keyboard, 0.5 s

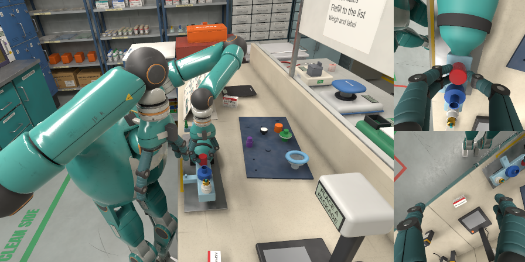R -91 369 408, 0 100 0, 51 0 86, 126, tips 0 -75 146, 12 74 147, -12 74 147. L -2 577 714, -1 100 -2, 99 1 13, 21, tips 0 19 145, 12 -20 146, -12 -19 146. Base. Camera 694, -2 54 84, 100 5 0

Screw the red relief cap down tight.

L> a2 s2 e58 x15
